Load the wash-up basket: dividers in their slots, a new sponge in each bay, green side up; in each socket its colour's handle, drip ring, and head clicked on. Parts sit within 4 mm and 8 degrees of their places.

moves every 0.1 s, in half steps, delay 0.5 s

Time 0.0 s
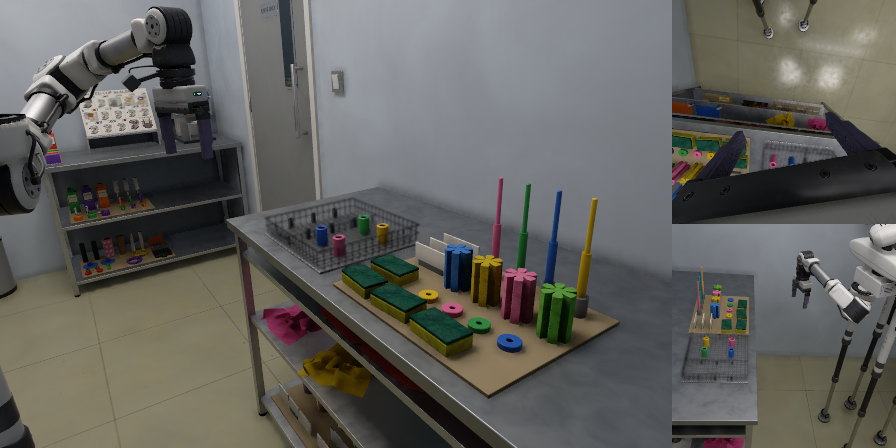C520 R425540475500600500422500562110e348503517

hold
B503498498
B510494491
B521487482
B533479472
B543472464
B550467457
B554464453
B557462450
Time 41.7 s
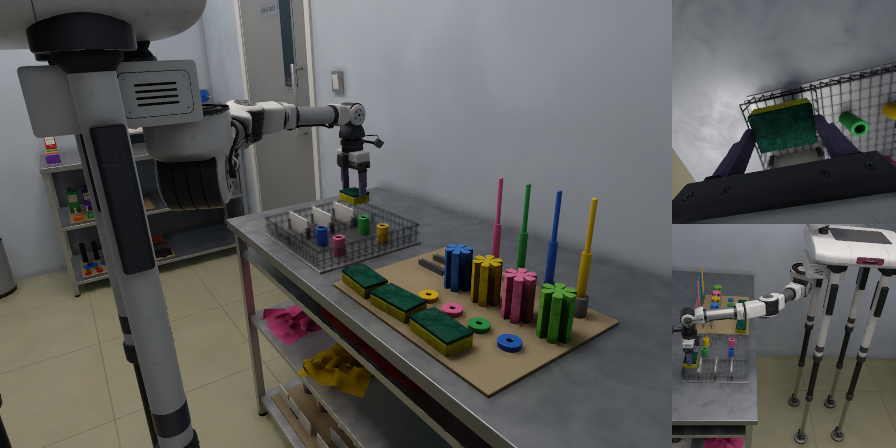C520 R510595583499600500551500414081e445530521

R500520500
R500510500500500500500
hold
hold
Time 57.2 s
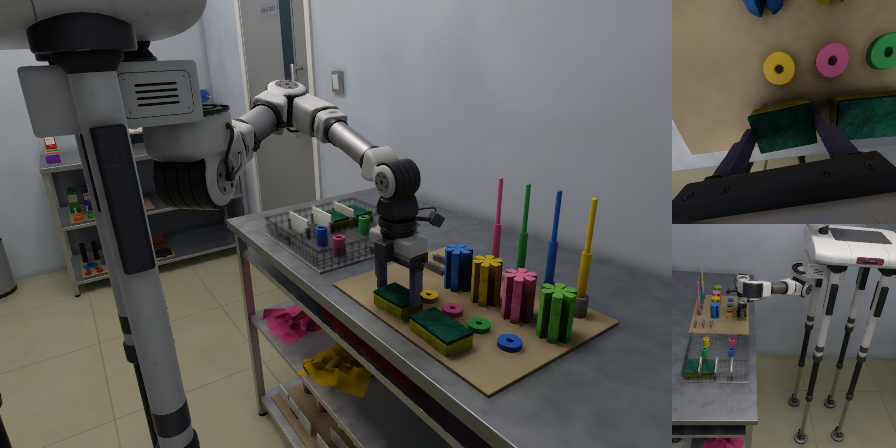C520 R524607447500600500558500418081e471520514

R453498615500502500500e376516510
R453500615500502500500
R453500615500504500500
R452500617
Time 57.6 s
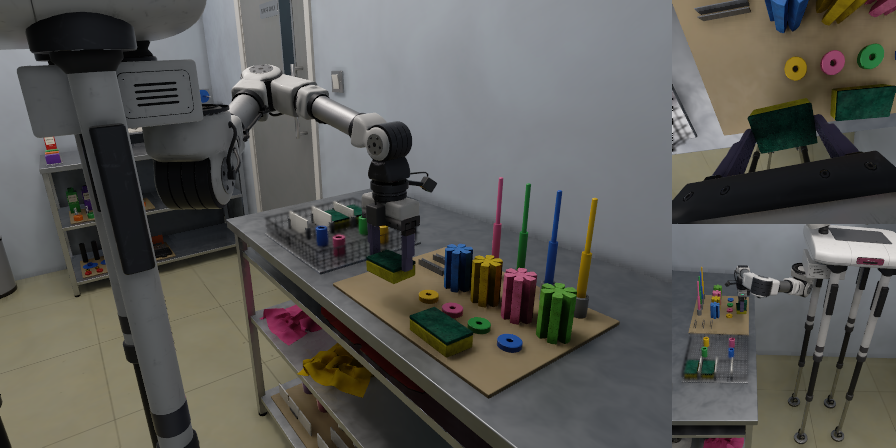C520 R521593453500600500558500418081e460512515

R452500617502502501500
R453500615502502501500
R456500614
R453500615502502501500
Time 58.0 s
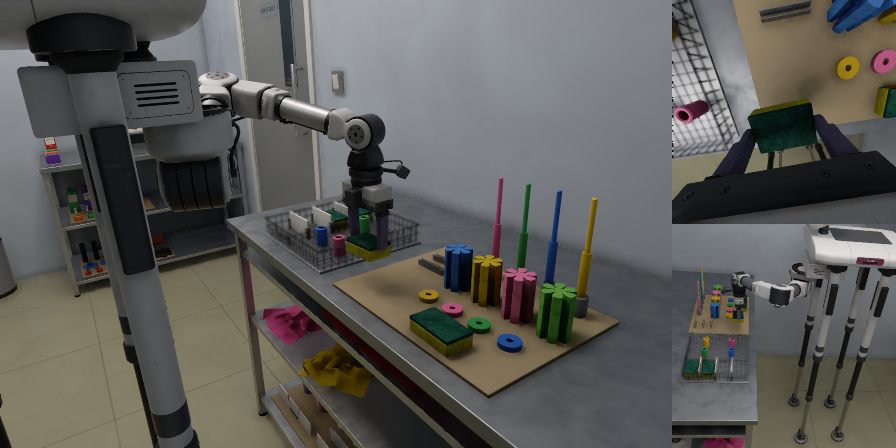C520 R511591478500600499556499417081e434514517

R453500615502502501500
R453500615502502501500
R455500616500502500500
R455500616500504500500
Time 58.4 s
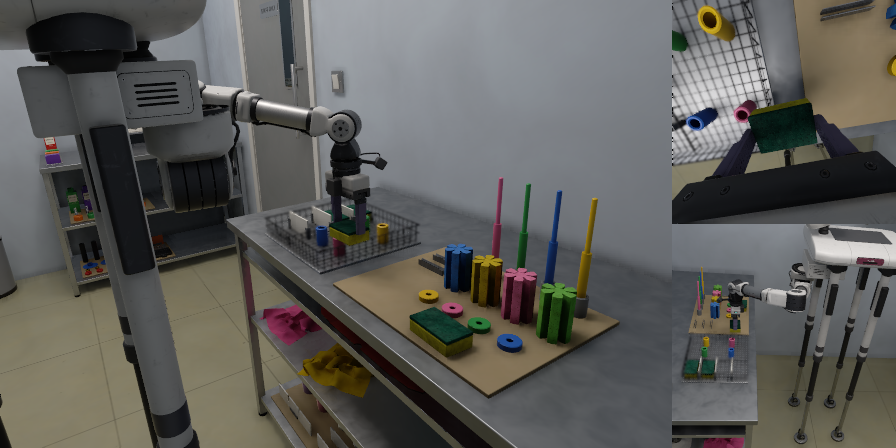C520 R502592501500600499555499416081e416516514

R453500615
R454498613502502501500
R455498611502502501500
R458500604
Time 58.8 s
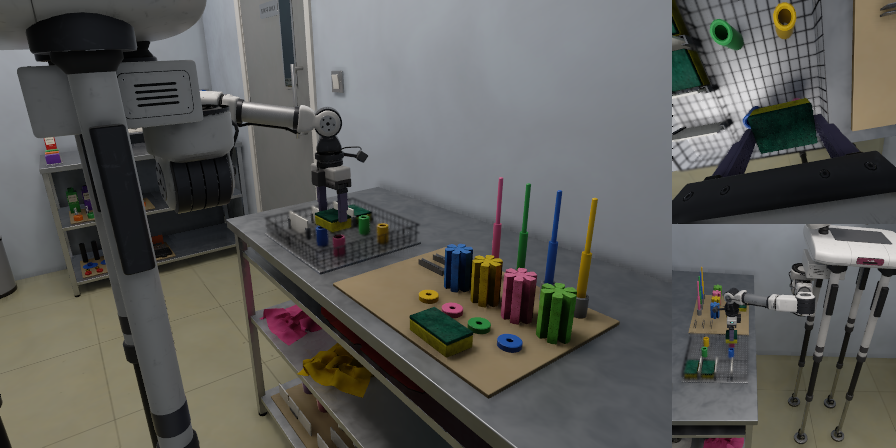C520 R493592524500600499554500416081e405518511

R464504589502502501500
R477514560
R488522532
R497520512
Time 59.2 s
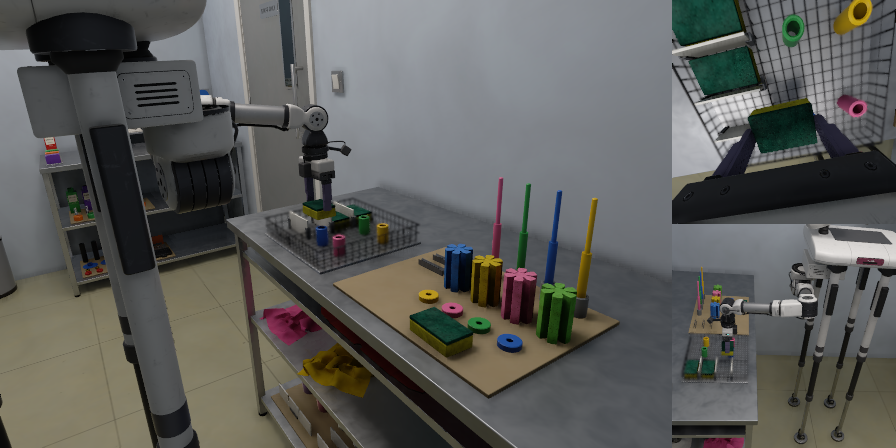C520 R483591547500600499552499415081e402521510

hold
hold
hold
hold
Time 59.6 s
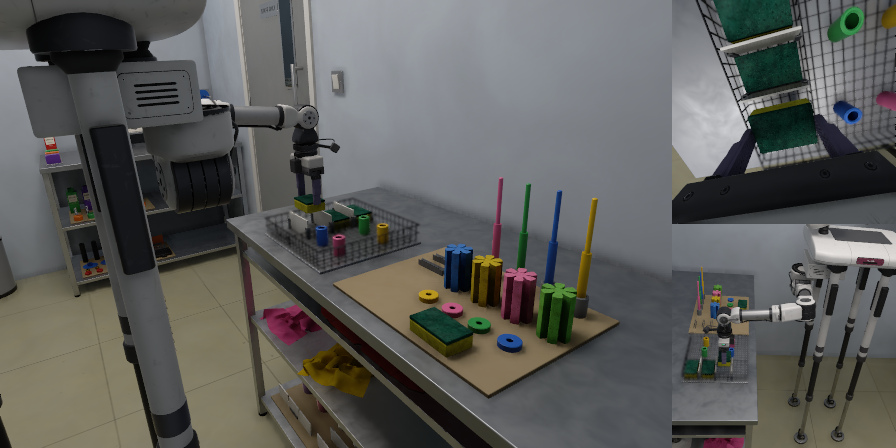C520 R477593563499600499551500414081e403524512

R500516500
R500536500
R500554500
R502558501
R500550500
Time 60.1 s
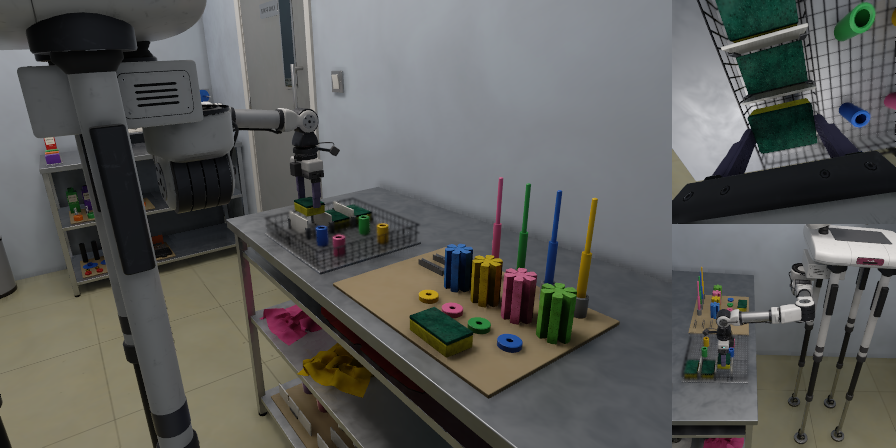C520 R477595564499600500551500414081e404525512

R500536500500500500521
R500520500
hold
R500502500
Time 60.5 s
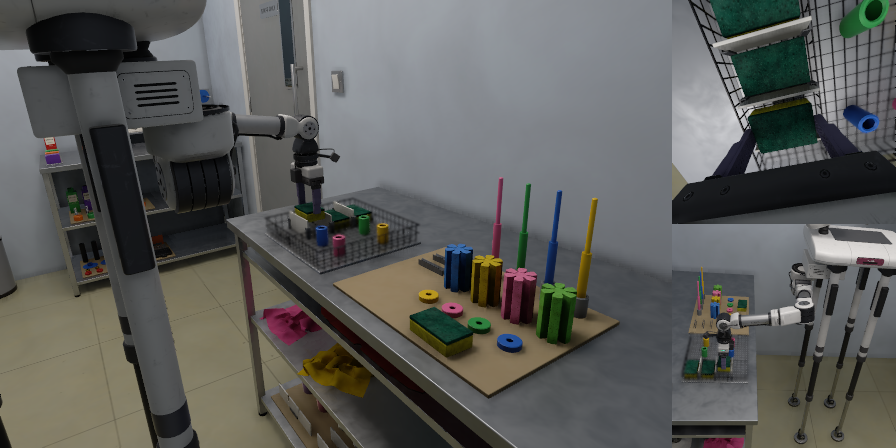C520 R477600563499600500551500414081e404528513

hold
hold
hold
hold
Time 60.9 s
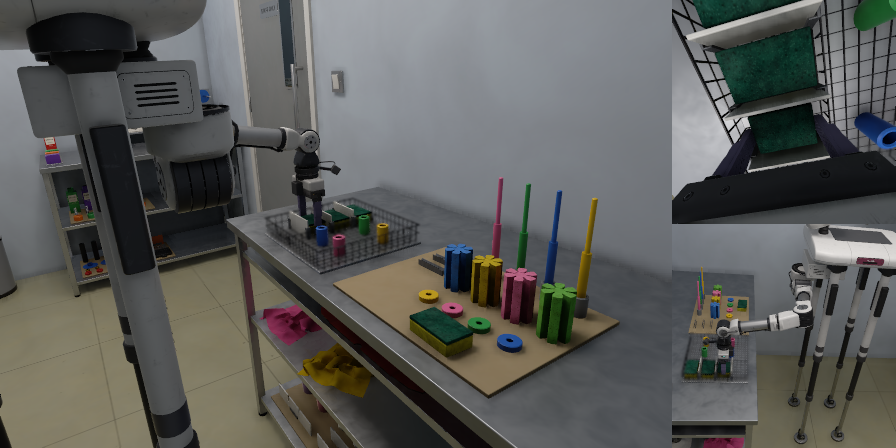C520 R477609563499600499551500414081e404532513

R500476500
R503454493
R515440465500502500500e491470492
R529448432500502500508e489472491
R540468406
R546488393
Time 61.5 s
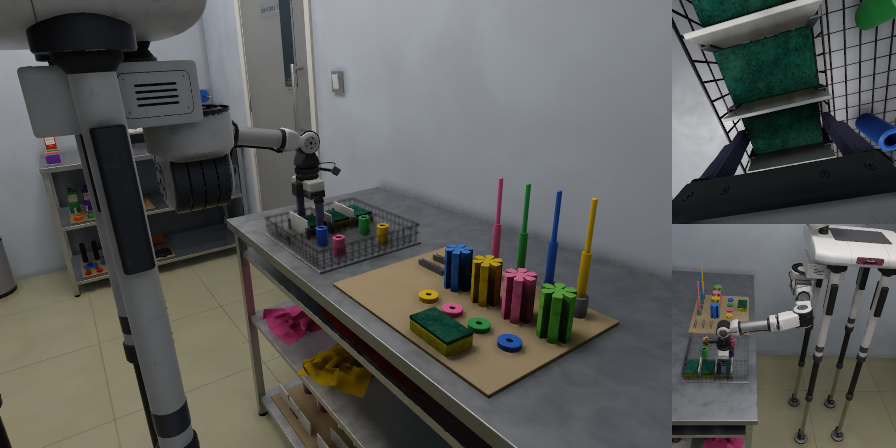C520 R477609563499600499551500414102e404532513

R549502386
R551502387498502499500
R551502387
R551502387
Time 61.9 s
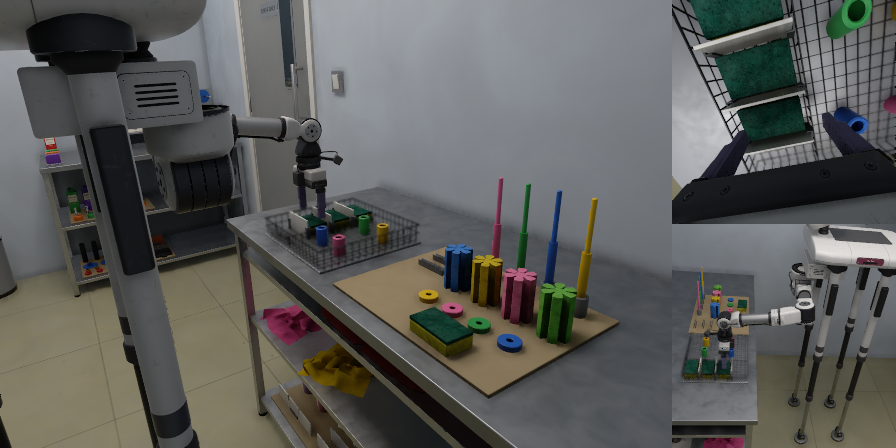C520 R480599557499600500550500414102e403527512

R549502386
R549502386
R549502386498502499500e558500518
R551502387e563502520
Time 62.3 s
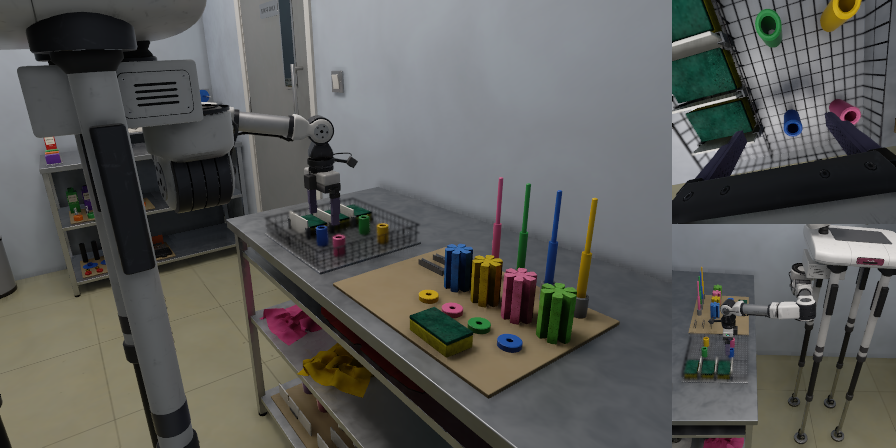C520 R489598535499600500550501413110e404524512

R551502387e572500520
R549500386500502500500e584498518
R549500386
R549500386
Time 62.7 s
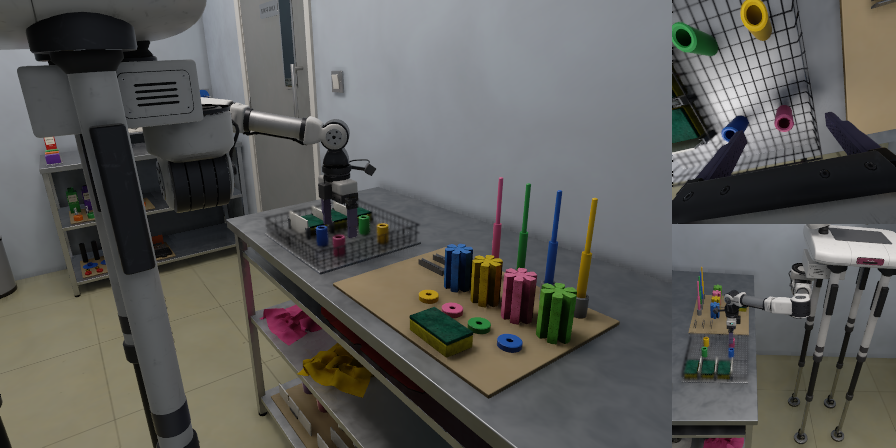C520 R499598513499600500550500413110e411521514

R551502387498502499500
R549502386
R548502388
R548500388
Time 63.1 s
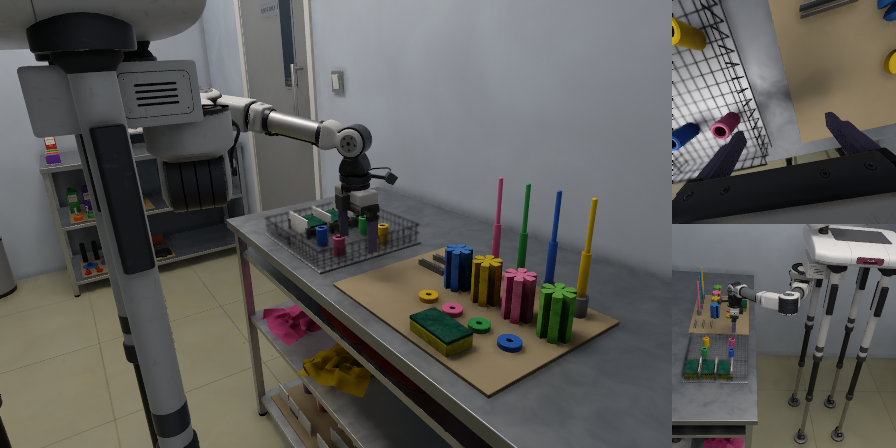C520 R509599490500600500549500413110e425521518

R551500387
R551500387500502500500
R549502386
R548502388498502499500e618512444
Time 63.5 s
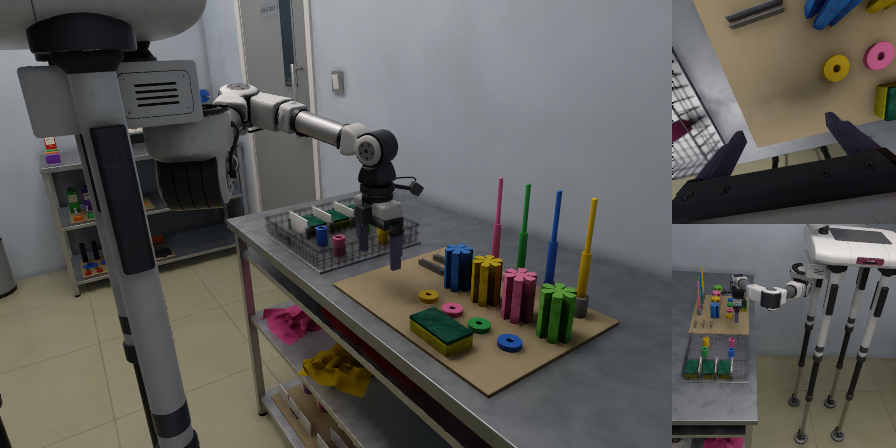C520 R518599467500600500548500412110e447521519

R542502396e603518442
R537506414e585516445
R524516443
R514524471
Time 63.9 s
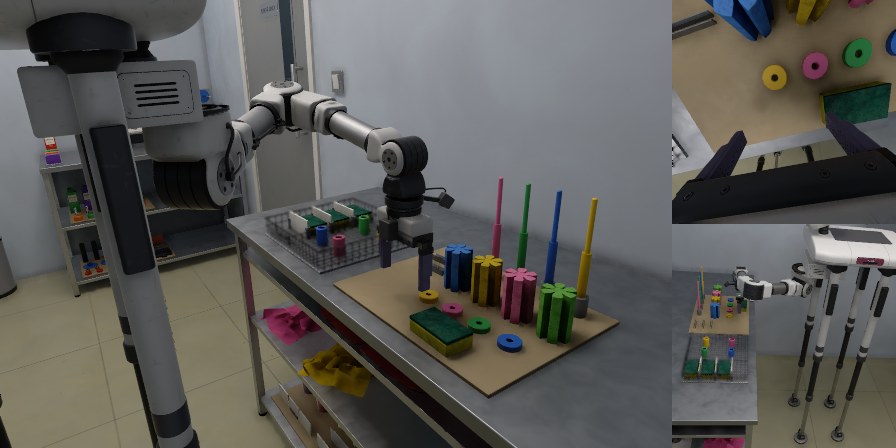C520 R527599448500600500547500412110e473520513

R504518491
R501508498
hold
hold
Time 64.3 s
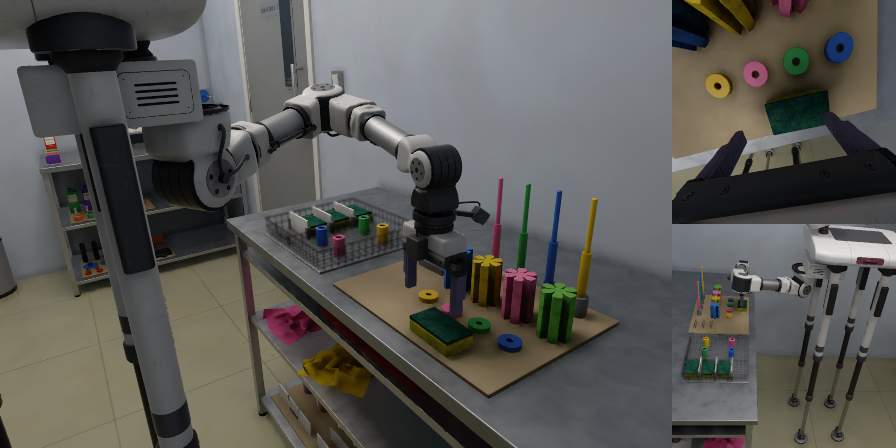C520 R537600424499600500546500411110e495523502

hold
R502516501503502499500
R501530503
R499534502
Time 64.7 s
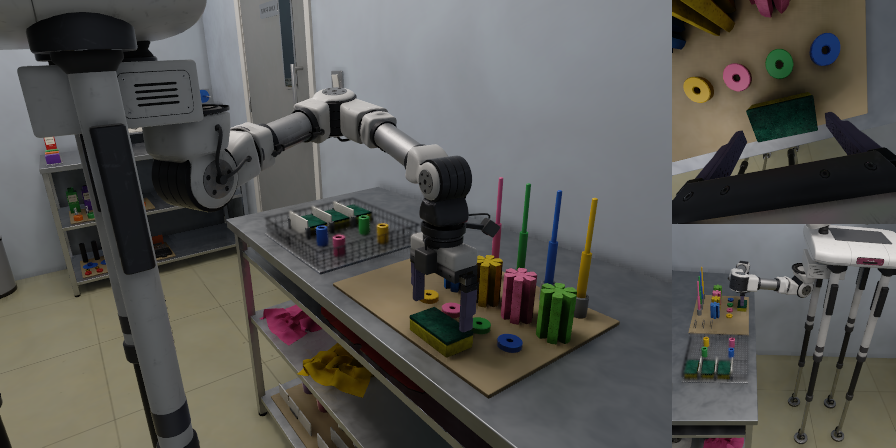C520 R539603420500600500546500411110e499525499

R499528502500500500470
R500518500
hold
R500502500
hold
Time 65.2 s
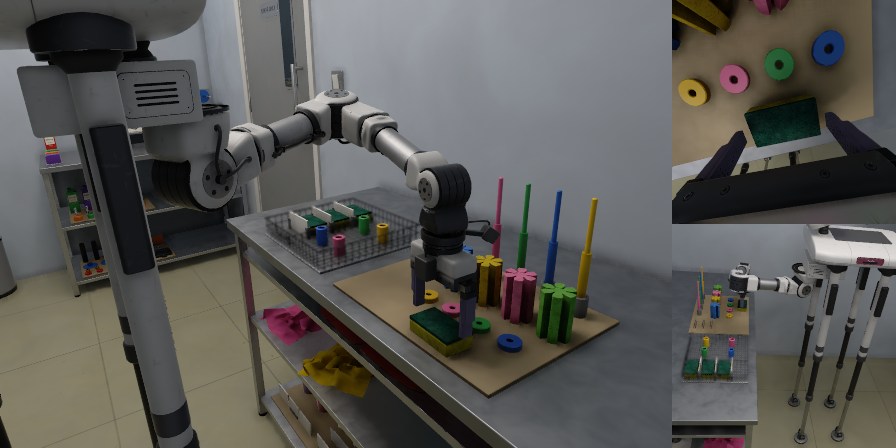C520 R539607421500600501546501411110e499526499

hold
R500502500
hold
hold
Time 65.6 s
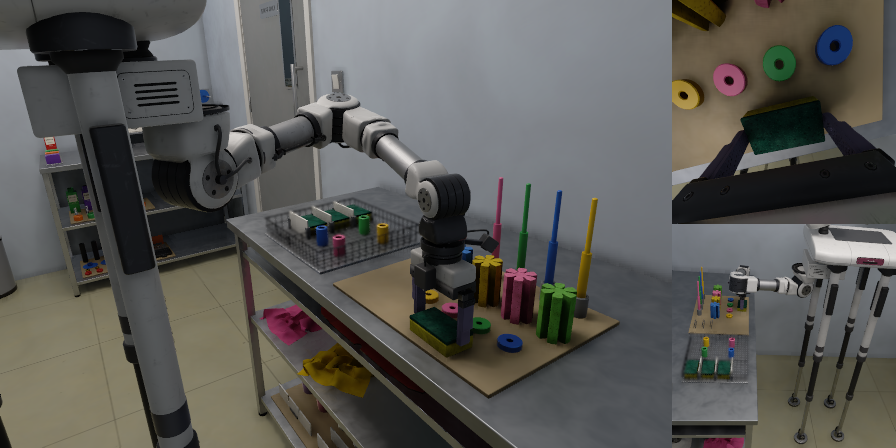C520 R539610421500600501546501411100e500528499

R500480500
R499456502
R493424510
R485410524
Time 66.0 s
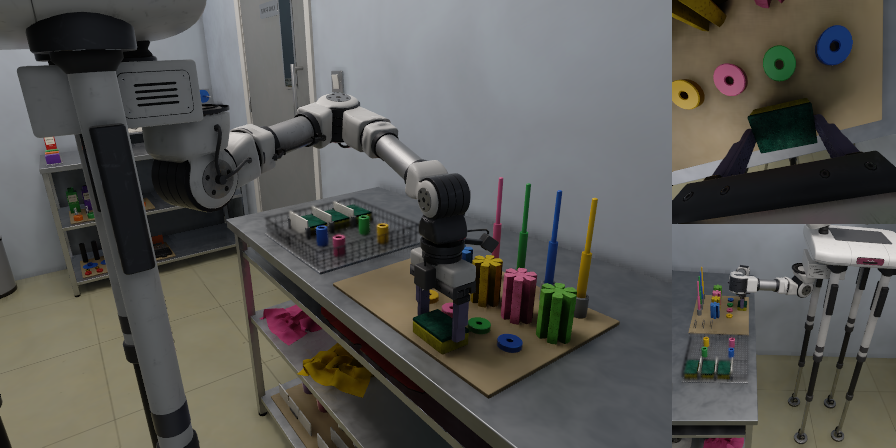C520 R539610421500600501546501411081e500528499

R468428554
R453462580499498502500
R442488599
R439496602
R439500602e371506552
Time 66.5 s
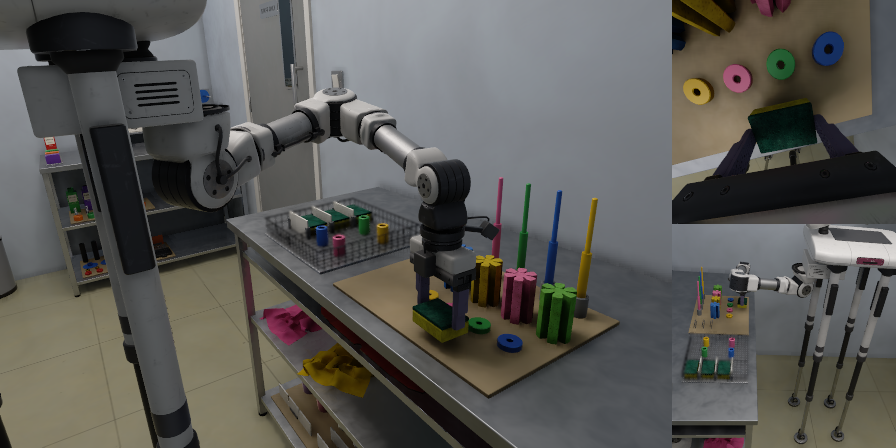C520 R538602421500600501546501411080e498523500

R439500602500498500500e367508541
R441502603e366506529
R441500603e367506517
R441500603e366508508
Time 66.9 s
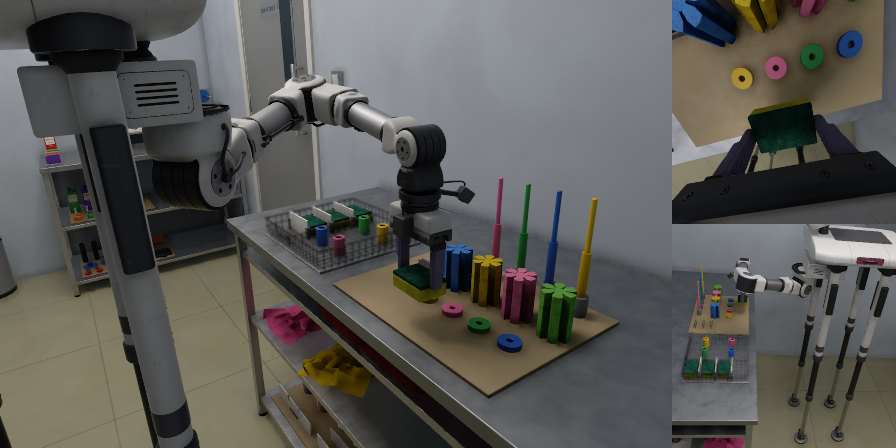C520 R530592436500600500546500411080e481517509

R441498603502498501500e368506498
R439500602e372506489
R440500600e380510481
R439500602
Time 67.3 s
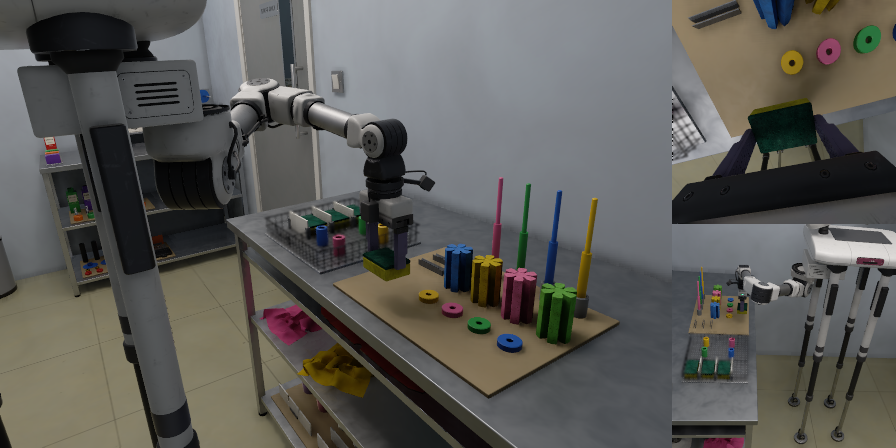C520 R519592453500600500547500412080e454518518

R441500603499498502500
R441500603
R440500600
R439500602
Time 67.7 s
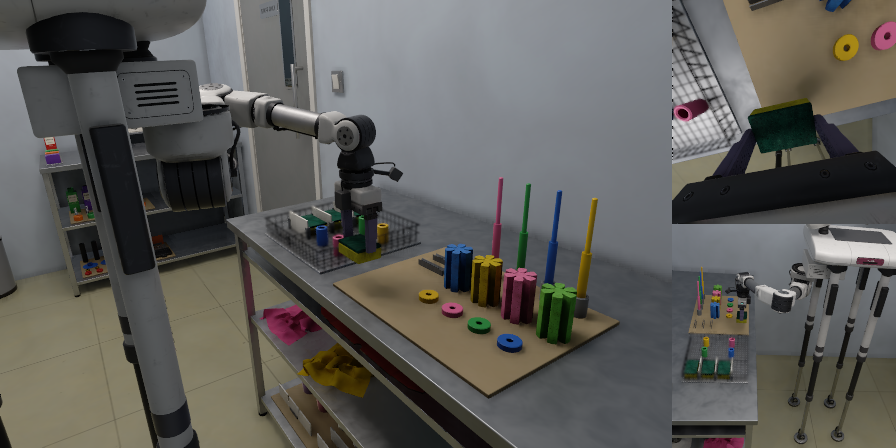C520 R506592476500600500548500412080e427520518

R439498602502498501500
R441498603
R441500601
R441500601
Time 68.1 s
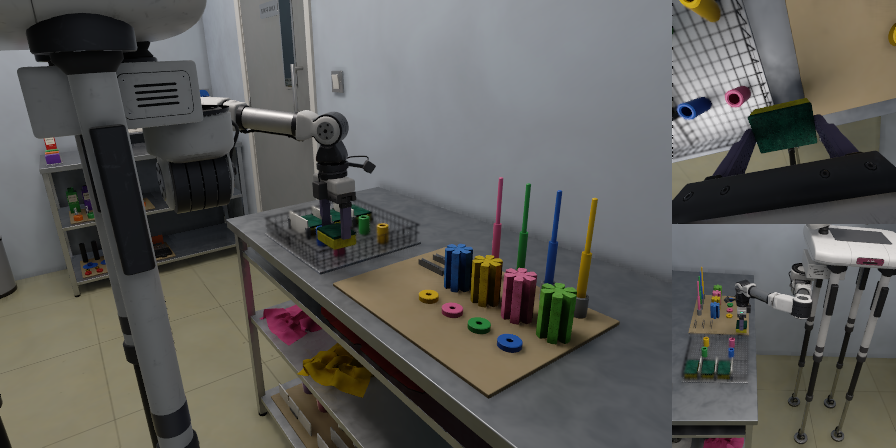C520 R494592497500600499549500413080e406522512

R439500602500498500500
R439498602
R440498599502498501500
R446500590
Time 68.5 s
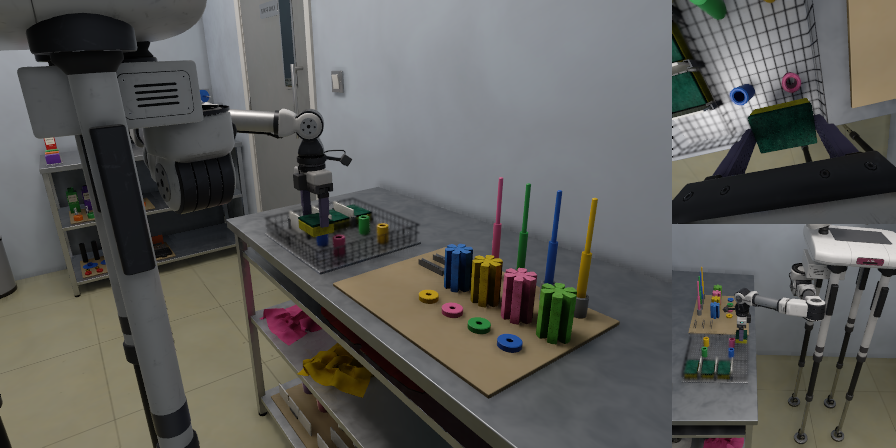C520 R482591517499600500549500413080e393524506

R454504576
R472514551
R486522527
R496520509
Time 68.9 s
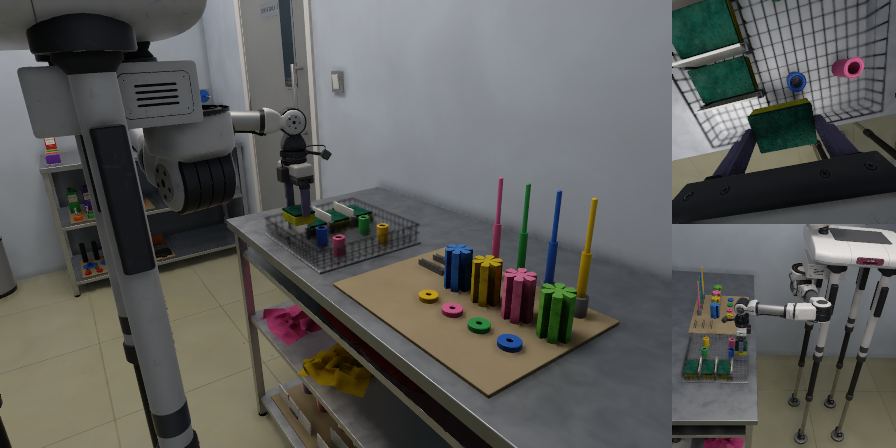C520 R470592537500600499550499413080e387525502

R498508504
hold
hold
hold
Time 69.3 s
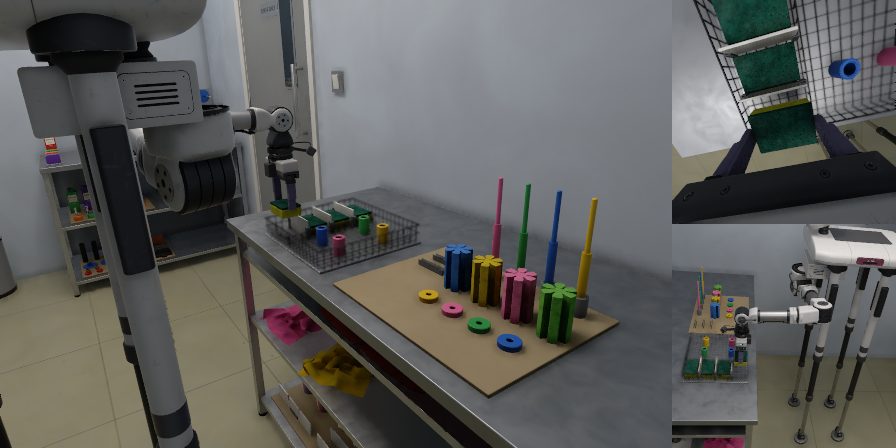C520 R461592552499600499550500414080e387527502

R500516500501498498500e497520501
R500536500e494528499
R501554498
R500558500
R500550500
